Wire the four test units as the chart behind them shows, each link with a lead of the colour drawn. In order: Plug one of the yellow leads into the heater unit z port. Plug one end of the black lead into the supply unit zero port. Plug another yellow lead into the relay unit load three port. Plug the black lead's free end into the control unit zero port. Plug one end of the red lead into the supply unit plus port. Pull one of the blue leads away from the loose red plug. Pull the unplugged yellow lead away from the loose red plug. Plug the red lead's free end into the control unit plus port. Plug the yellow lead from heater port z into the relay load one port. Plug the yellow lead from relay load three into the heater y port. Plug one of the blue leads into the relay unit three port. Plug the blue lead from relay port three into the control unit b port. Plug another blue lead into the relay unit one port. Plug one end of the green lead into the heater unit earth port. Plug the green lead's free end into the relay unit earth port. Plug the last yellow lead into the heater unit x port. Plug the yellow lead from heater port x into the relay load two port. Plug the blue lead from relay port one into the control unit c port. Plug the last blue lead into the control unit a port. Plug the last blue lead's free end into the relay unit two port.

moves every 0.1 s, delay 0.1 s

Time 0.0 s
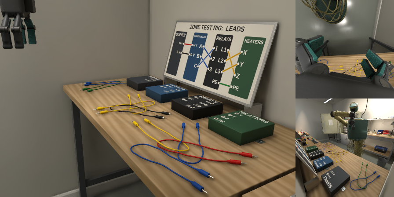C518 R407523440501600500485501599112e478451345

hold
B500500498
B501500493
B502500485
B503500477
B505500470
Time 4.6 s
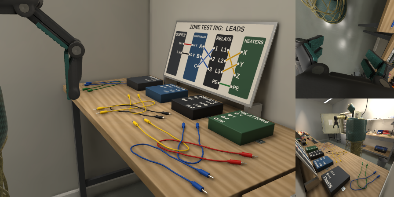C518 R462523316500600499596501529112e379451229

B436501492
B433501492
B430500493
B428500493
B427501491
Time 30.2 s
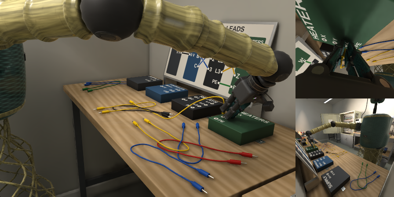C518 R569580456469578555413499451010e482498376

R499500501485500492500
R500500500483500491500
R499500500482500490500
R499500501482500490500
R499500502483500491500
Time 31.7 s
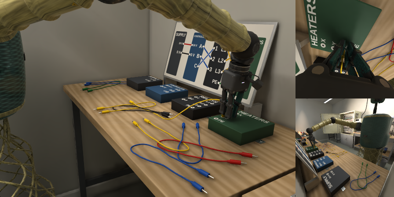C518 R568580457493599514412500452010e482481381

hold
R499501501499500500510
R499500501500499500508
R499499501500499500500
R499496500500500500507
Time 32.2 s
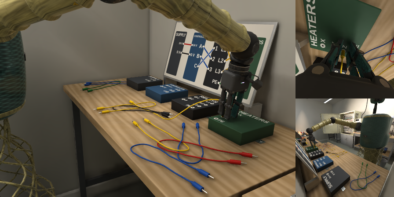C518 R568580457493599514413500452020e482481381

R502487496
R504476492
R502461492499499500500
R497449496497498499500
R487445506495497497500
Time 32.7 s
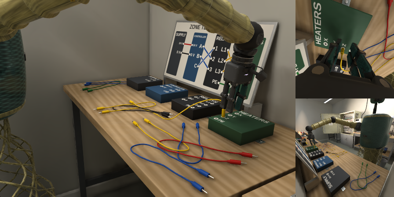C518 R569570454493599513413500451027e480478379

R476449517492495495500
R463467527487491492500e491470504
R454487534482487489500e495470513
R451501538480485486500e498469521
R451506538481485485500
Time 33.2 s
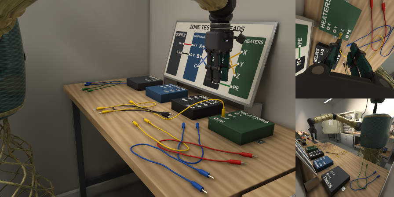C518 R555550464505600494420500440027e475463380

R451508538483486484500
R451508538484486483500
R451508538484486482500
R451509537485486481500e506473559
R453515536487486481500e509482566
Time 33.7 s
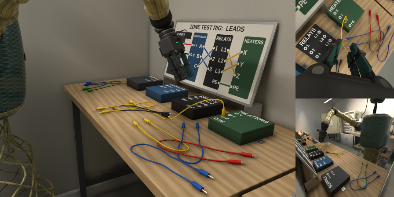C518 R530554484541586469440500420027e475445401

R459524531489487482500e511491572
R474540520492490487500e516509565
R488553510495494492500e522528550
R498553501498497495500
R502543498499499498500
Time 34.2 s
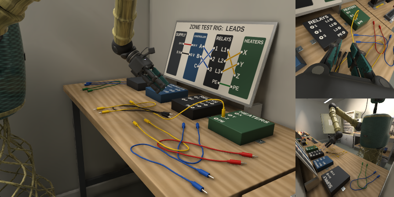C518 R512570498570564467458499409027e483445435

R502528498499499499500
R500516499
R499508499
R500504499
hold
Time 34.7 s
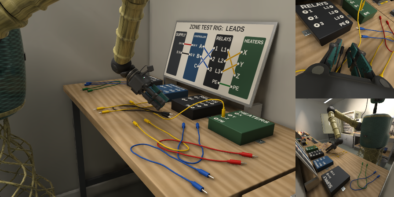C518 R512585497572561467459499409027e489455442

R500500501
hold
hold
hold
hold
R500500500
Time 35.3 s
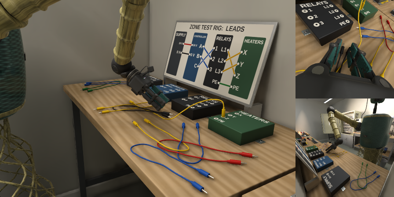C518 R513585497572561468459499409027e489455442

R500500499
hold
hold
hold
R508501497501501500490
R517502494501502500500
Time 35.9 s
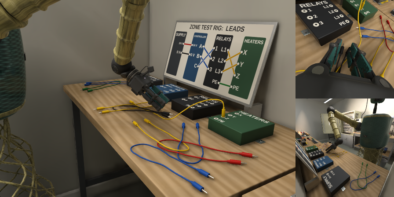C518 R513585497572562468459499409027e489456442

R524504491500502500500
R525504490500502500500
R520502493
R512502495500501500500
R505505497500501499500
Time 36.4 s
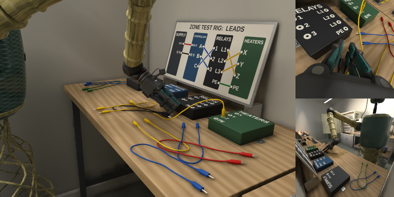C518 R525587492571562466456500410017e490457436

R501508500
R500508501
R500505500500500500482
hold
hold
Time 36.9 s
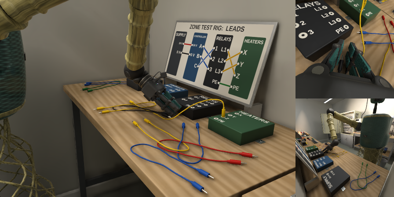C518 R525590492571561465455500411011e491460437

hold
R500500501500501500500
R500499504500510500500
R499498507500519500500
R498498508500519500500
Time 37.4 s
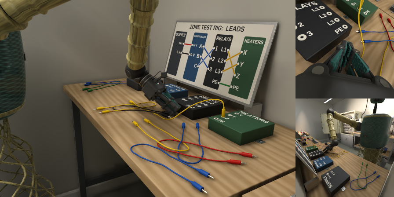C518 R525590492567562458447500415002e491461439

R498498506500514500500
R498499502500508500500
hold
hold
hold
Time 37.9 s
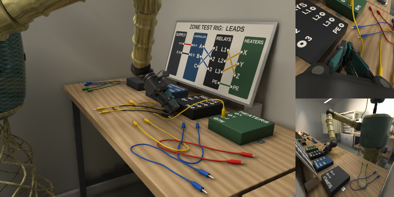C518 R525590494558561447432500426002e492464445

hold
R500501500500500500522
hold
hold
hold
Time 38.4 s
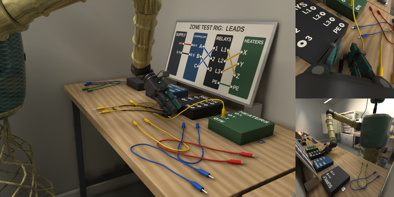C518 R525590494558561447433500426028e493464445

R499494500
R498488502
R488487513
R478490522
R480495521
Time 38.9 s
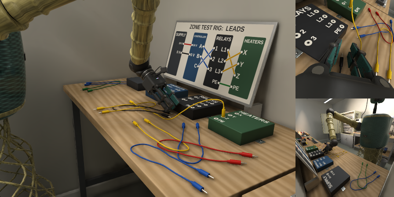C518 R521586498558562447433500426028e492461446

R488500512
R495502504
hold
hold
hold
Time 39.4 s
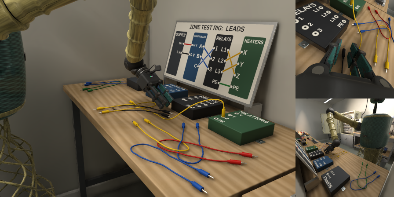C518 R517586502558561447433500426028e491461451

R500501499500497500500
R500503497500493501500
R500504497500491501492
R500504498500493500500
R501504498
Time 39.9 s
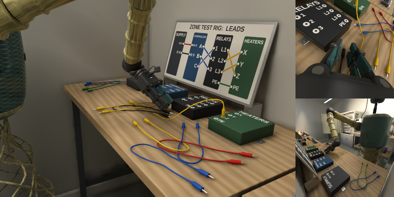C518 R517587501563562453440500420020e491461449

R502505498
R502505498
R501505498
R501505498
R501505498
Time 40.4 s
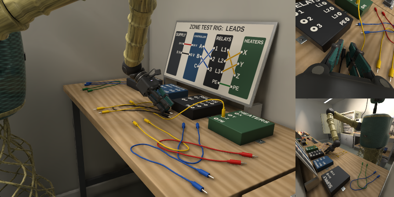C518 R518590500563562453441500419020e492462449

R501505498
R500500500
hold
hold
hold
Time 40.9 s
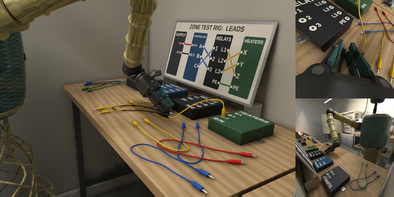C518 R518590500563562453441500419020e492463449

hold
hold
R500500500500500500480
hold
hold
hold
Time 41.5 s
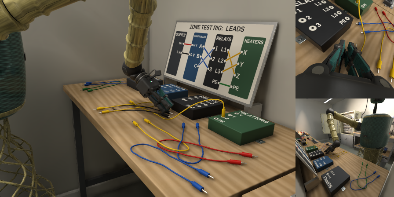C518 R518590500563562453441500419010e492463449

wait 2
R499487500501499500500
R499473500501498500500
R499457499502496502500
R498446498503493504500
R494440500504488506500
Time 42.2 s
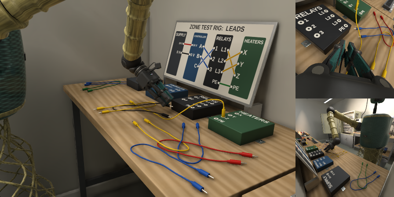C518 R518580500564563457444500417010e489455442

R487441504504484508500
R476453512504480510500
R467468518504477512500
R463481522503475513500
R461488523503475515500
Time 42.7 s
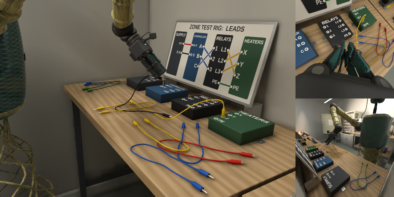C518 R508553504562576482473500404010e476438417

R459491524502475515500
R458491525500474515500
R458492526498474515500
R459492526497475515500
R459493527496475514500
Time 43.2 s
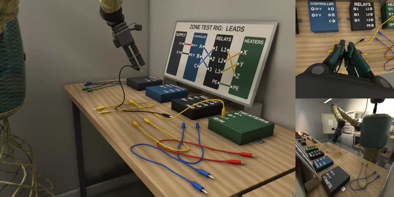C518 R487547517542590508519499402010e472437407

R460493528495475514500
R463494531493475514500
R467495533492474513500e514508532
R477496537491474512500e517512540
R489497541490475511500e518514549
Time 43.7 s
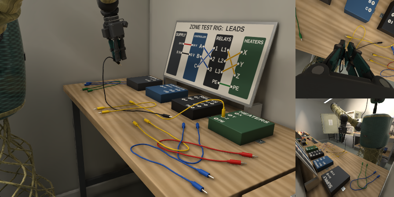C518 R466543532514599510562499421010e475437417

R503499548489475510500
R514500553488475509500
R520501554487475507500
R522501554487475505500
R524502552487475503500
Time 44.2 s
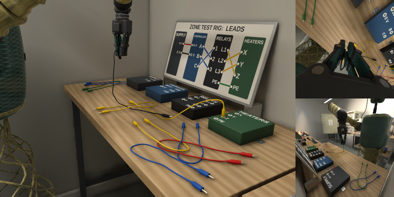C518 R469542557495599489591500458010e484446450

R527503549487475502500
R530505545486475500500
R533506542486475499500
R535507541486474497500
R535510539486474496500
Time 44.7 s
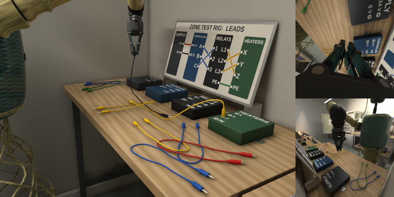C518 R485544583500593463600501503010e481457488

R530522537487475494500
R524533533488477493500
R513539522491483494500
R503538511495489496500
R499530504498493497500
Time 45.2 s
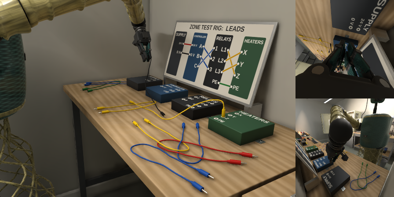C518 R498557601523581447591501542010e470471518

R498521501499496498500
R499517501
R500517501
R500514500
R500510499
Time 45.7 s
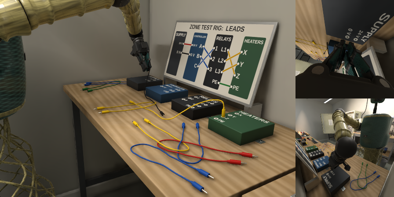C518 R498569603529580447588500548010e469478522

R500506500
R500503500
hold
hold
hold
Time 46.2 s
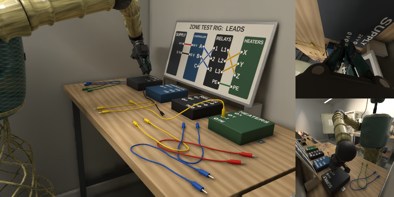C518 R498572602529580447588500548010e470480522

R501506500500500499500
R502513499499500499500
R502514499
R501510500
R500506500
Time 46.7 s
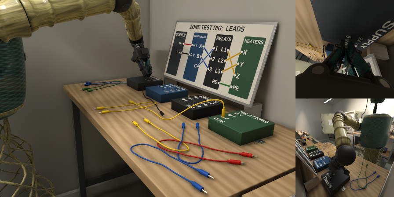C518 R498577602530579446588500548010e470483523

R499505500
R500504500
R500503500
hold
R500501500
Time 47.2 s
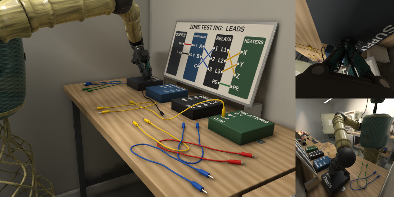C518 R498579602530579446587500548010e470484523

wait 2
R500501500505500503500
R500502500510500505500
R500501499515500508500
R500501500517500509500
R500500501518500511500
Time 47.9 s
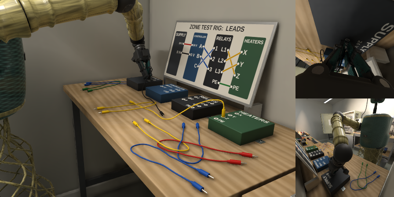C518 R498579602525586456588499548010e474483516

R499500501518500511500
R500500500517500510500
R500501500515500508500
R499505500509500505500
R499510501
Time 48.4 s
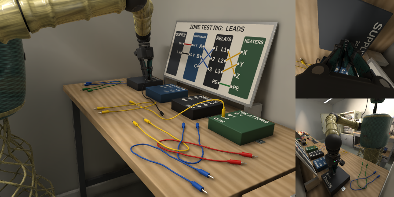C518 R499578602510598483588499548010e486483498

R499512502
R499513501
R500512500
hold
R500506500
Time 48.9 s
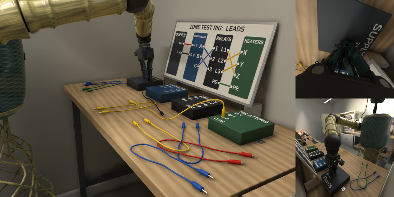C518 R498580602509598485588499548010e486484497

R500502500
hold
hold
R499501500501500500510
R499500500501500500508
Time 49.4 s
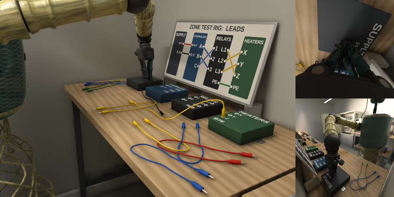C518 R499580602508599486588500548010e487484496

hold
R500496501500500500509
R497488505
R494477509
R490462505501498501500
